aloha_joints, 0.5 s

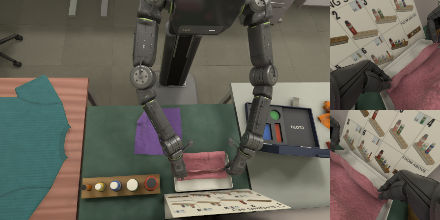R joints 61 13 -75 42 59 -31 28, 702 -79 837, 4 24 -97, 99 14 8, 0, tips 13 33 106, 22 40 105, 3 45 107, -8 36 47, -18 35 42. L joints 56 17 -58 43 59 -36 11, 702 129 838, 3 -24 -97, -98 18 -8, 0, tips 13 -36 105, 22 -41 105, 3 -38 106, -9 -36 47, -18 -35 43. Torso joints 772. Base. Camera 766 -261 1814, -36 11 -93, 6 99 9
[0.969, 0.298, -1.015, 0.757, 1.038, -0.625, 0.188, 0.00, 0.013, -0.036, 0.105, 0.022, -0.041, 0.105, 0.003, -0.038, 0.106, -0.009, -0.036, 0.047, -0.018, -0.035, 0.043, 1.066, 0.235, -1.311, 0.733, 1.035, -0.541, 0.487, 0.00, 0.013, 0.033, 0.106, 0.022, 0.040, 0.105, 0.003, 0.045, 0.107, -0.008, 0.036, 0.047, -0.018, 0.035, 0.042, 0.772, 0.000, 0.000, 0.000]

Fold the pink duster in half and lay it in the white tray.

[1.064, 0.279, -0.991, 0.756, 0.878, -0.504, 0.302, 0.00, 0.014, -0.051, 0.099, 0.018, -0.032, 0.102, 0.005, -0.031, 0.102, -0.009, -0.036, 0.046, -0.018, -0.034, 0.044, 1.168, 0.236, -1.315, 0.753, 0.764, -0.460, 0.739, 0.01, 0.014, 0.054, 0.099, 0.017, 0.033, 0.102, 0.004, 0.033, 0.101, -0.008, 0.036, 0.047, -0.018, 0.035, 0.042, 0.772, 0.000, 0.000, 0.000]
